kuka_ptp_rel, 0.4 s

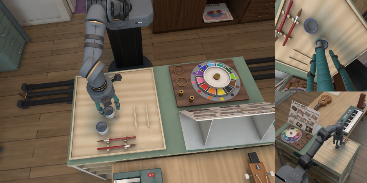R joints 1 10 46 68 -22 77 -23, 670 -86 82, 1 0 -100, -17 -99 0, 64. Torso joints 688. Base. Camera 1062 66 880, -50 -1 -87, 9 99 -7

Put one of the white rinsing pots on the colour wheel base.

PTP_REL {A1 1.11, A2 -0.39, A3 1.18, A4 -2.00, A5 -0.35, A6 1.45, A7 -2.21}
